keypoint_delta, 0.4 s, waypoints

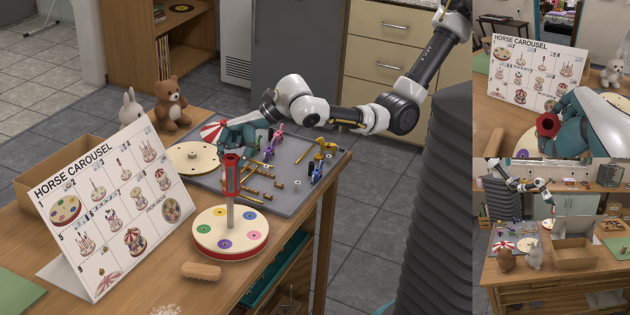R -13 822 1282, -26 84 -47, -87 0 49, 21, tips 15 22 124, 15 72 125, 6 45 62, -10 42 56, -22 42 51. Base. Camera 1860, 0 54 84, 100 0 0

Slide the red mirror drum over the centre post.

R498511499485501509512500494t501516496i502484496m500500500r500500500l501499500 B500500500
